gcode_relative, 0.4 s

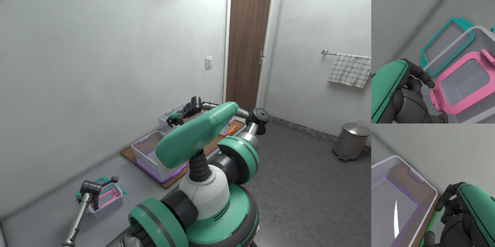R 460 -242 244, 13 3 -99, 98 16 14, 22, tips 17 21 107, 17 73 108, 6 43 74, -10 41 66, -21 40 60. L 504 266 62, 0 13 -99, -100 6 1, 32, tips 15 -15 125, 14 -79 125, 6 -45 64, -10 -43 57, -22 -41 52. Base. Camera -251 354 866, 61 -58 -54, -71 -70 -6

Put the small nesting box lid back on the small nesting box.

T1 G91 G1 X0.0 Y0.0 Z0.0 A0.0 B0.0 C0.0 S21.9
T2 G91 G1 X0.2 Y0.2 Z36.7 A0.0 B0.0 C0.0 S30.2
T2 M100 (thumb) -0.1 -1.2 0.0
T2 M100 (index) 0.5 1.0 0.0
T2 M100 (middle) 0.0 1.5 8.8
T2 M100 (ring) 0.1 2.3 7.2
T2 M100 (little) 1.1 2.9 5.4
